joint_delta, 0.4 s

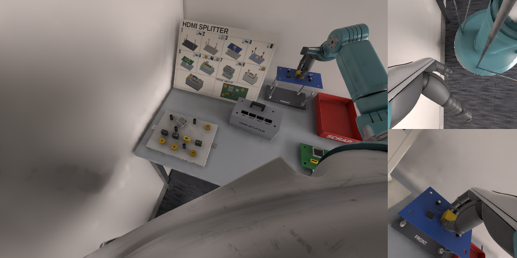R joints 9 58 20 78 38 -71 24, 417 -685 996, 0 1 -100, 71 -70 0, 21, tips 15 28 124, 21 63 126, 4 64 125. L joints -34 10 -6 80 9 -49 3, -22 256 596, -71 0 -70, -70 3 71, 96, tips 15 12 123, 21 -106 124, 4 -106 125. Torso joints 387. Base. Head -26 57. Camera 106 -31 1430, 49 -23 -84, -43 -90 0

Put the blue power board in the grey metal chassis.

R495489497491493518497485t502522493i499484495m500493497 L500500500500501501500500 B500500500 E501500
